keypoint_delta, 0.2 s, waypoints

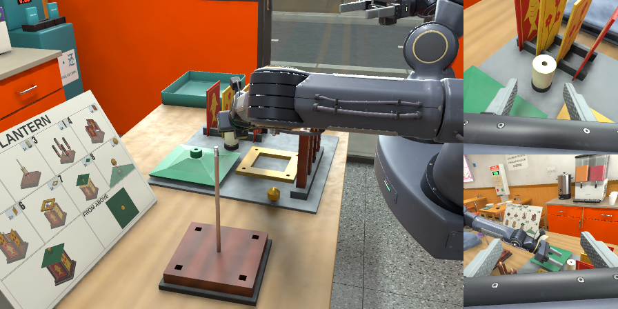R 317 184 1178, -95 7 -32, -32 3 95, 110. L 1 488 1134, -16 57 80, 98 0 19, 64. Base. Camera 582, 0 45 89, 100 1 0

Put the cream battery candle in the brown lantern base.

R500500500500500500500500500 L500502504500500500500500500
